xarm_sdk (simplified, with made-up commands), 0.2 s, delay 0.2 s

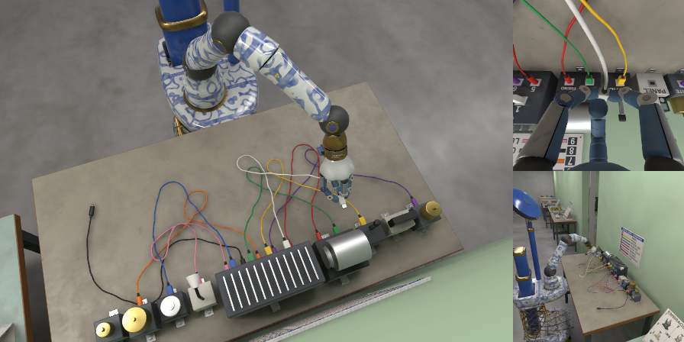R 624 244 109, 55 1 -83, 39 88 27, 15, tips 0 -6 144, 11 17 140, 17 -10 96. Base. Camera 858 -114 1086, -37 15 -92, 34 94 2
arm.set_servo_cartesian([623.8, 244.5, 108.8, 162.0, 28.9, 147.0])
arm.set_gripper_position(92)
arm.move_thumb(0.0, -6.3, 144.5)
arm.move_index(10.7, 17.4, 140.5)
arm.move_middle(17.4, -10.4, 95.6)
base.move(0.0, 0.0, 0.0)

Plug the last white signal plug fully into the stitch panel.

arm.set_servo_cartesian([623.7, 245.2, 108.7, 162.0, 28.9, 147.0])
arm.set_gripper_position(0)
arm.move_thumb(0.0, 7.1, 136.2)
arm.move_index(-3.1, -2.7, 127.7)
arm.move_middle(17.5, -10.5, 95.4)
base.move(1.7, 83.7, 0.1)
